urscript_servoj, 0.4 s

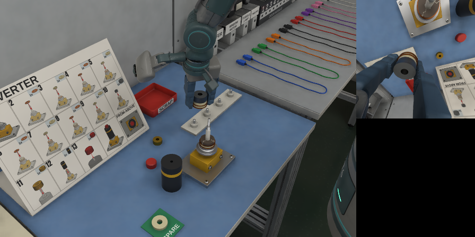R joints 12 46 108 -25 20 67, 575 -147 137, 12 -17 -98, 82 57 0, 40. Torso joints 337. Base. Camera 334 632 748, 26 -73 -64, -94 -34 1
servoj([0.2013, 0.7956, 1.8763, -0.4364, 0.3447, 1.1711])
rq_move(141)
set_torso([0.337])
set_base([0.000, 0.000, 0.0000])

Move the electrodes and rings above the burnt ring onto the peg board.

servoj([0.2695, 0.9764, 1.7328, -0.4551, 0.2747, 1.0254])
rq_move(163)
set_base([0.000, 0.000, -0.0001])
